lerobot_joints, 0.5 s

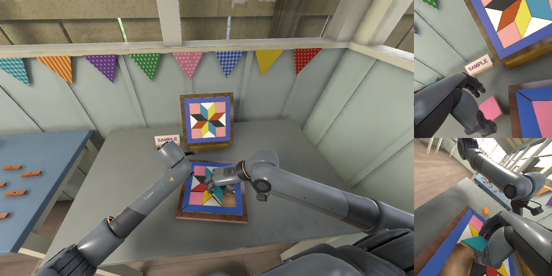R joints -10 64 -20 140 64 -49 -23, 394 -152 70, 11 11 -99, 39 91 14, 32, tips 17 22 123, 26 71 125, 6 71 125, -13 41 61. L joints 34 14 -52 91 0 -86 70, 582 -8 44, 0 0 -100, -98 -18 0, 66, tips 17 -5 124, 27 -88 124, 6 -88 125, -13 -40 66. Torso joints 705. Base. Camera 129 -25 624, 69 -22 -69, -30 -95 0
{"right_j1.pos": -9.5, "right_j2.pos": 63.5, "right_j3.pos": -20.5, "right_j4.pos": 139.9, "right_j5.pos": 64.1, "right_j6.pos": -48.6, "right_j7.pos": -23.4, "right_grip.pos": 34, "right_thumb_x.pos": 16.7, "right_thumb_y.pos": 22.2, "right_thumb_z.pos": 123.2, "right_index_x.pos": 25.7, "right_index_y.pos": 70.6, "right_index_z.pos": 124.7, "right_middle_x.pos": 5.6, "right_middle_y.pos": 71.2, "right_middle_z.pos": 124.8, "right_ring_x.pos": -13.3, "right_ring_y.pos": 41.2, "right_ring_z.pos": 60.8, "left_j1.pos": 33.6, "left_j2.pos": 14.1, "left_j3.pos": -52.2, "left_j4.pos": 91.0, "left_j5.pos": 0.5, "left_j6.pos": -85.6, "left_j7.pos": 70.5, "left_grip.pos": 69, "left_thumb_x.pos": 16.6, "left_thumb_y.pos": -5.2, "left_thumb_z.pos": 123.7, "left_index_x.pos": 27.3, "left_index_y.pos": -87.7, "left_index_z.pos": 124.5, "left_middle_x.pos": 5.6, "left_middle_y.pos": -87.7, "left_middle_z.pos": 124.8, "left_ring_x.pos": -13.1, "left_ring_y.pos": -40.1, "left_ring_z.pos": 66.2, "t1.pos": 704.7, "forward.pos": 0.0, "left.pos": 0.0, "turn_left.pos": 0.0}

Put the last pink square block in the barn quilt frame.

{"right_j1.pos": -8.0, "right_j2.pos": 62.2, "right_j3.pos": -23.7, "right_j4.pos": 137.6, "right_j5.pos": 62.4, "right_j6.pos": -48.8, "right_j7.pos": -24.1, "right_grip.pos": 18, "right_thumb_x.pos": 16.9, "right_thumb_y.pos": 26.7, "right_thumb_z.pos": 122.5, "right_index_x.pos": 25.7, "right_index_y.pos": 68.2, "right_index_z.pos": 124.4, "right_middle_x.pos": 5.6, "right_middle_y.pos": 68.8, "right_middle_z.pos": 124.2, "right_ring_x.pos": -13.2, "right_ring_y.pos": 40.6, "right_ring_z.pos": 61.4, "left_j1.pos": 33.6, "left_j2.pos": 14.1, "left_j3.pos": -52.2, "left_j4.pos": 91.1, "left_j5.pos": 0.4, "left_j6.pos": -85.6, "left_j7.pos": 70.5, "left_grip.pos": 69, "left_thumb_x.pos": 16.7, "left_thumb_y.pos": -5.2, "left_thumb_z.pos": 123.8, "left_index_x.pos": 27.2, "left_index_y.pos": -88.2, "left_index_z.pos": 124.4, "left_middle_x.pos": 5.6, "left_middle_y.pos": -87.9, "left_middle_z.pos": 124.8, "left_ring_x.pos": -13.3, "left_ring_y.pos": -40.0, "left_ring_z.pos": 65.7, "t1.pos": 704.8, "forward.pos": 0.0, "left.pos": 0.0, "turn_left.pos": 0.0}
